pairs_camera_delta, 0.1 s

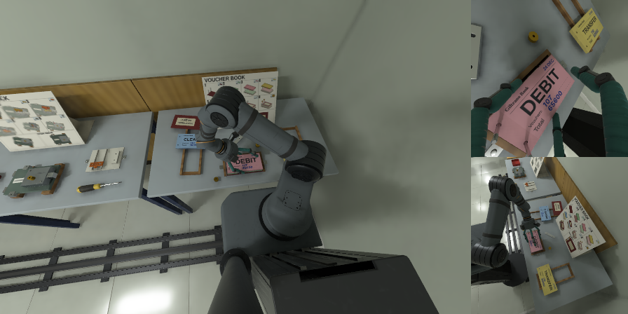R 62 21 851, 62 30 72, 78 -38 -50, 116. Base. Camera 805, 0 -47 -88

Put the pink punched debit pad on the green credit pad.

position x=+0 y=+0 z=+0 rotation rx=+0.0 ry=-0.2 rz=-0.4 grip=+12
